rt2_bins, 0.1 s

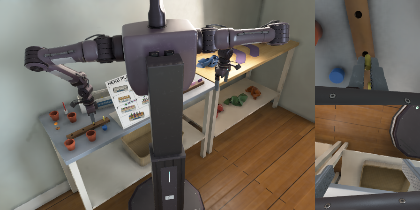R 277 -400 198, 0 0 -100, -70 72 0, 110. L 262 391 56, 0 0 -100, 96 27 0, 9. Base. Camera -922 118 985, 80 -8 -59, -13 -99 -4

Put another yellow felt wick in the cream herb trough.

0 128 128 128 128 128 128 0 143 127 136 128 128 128 241 128 128 128
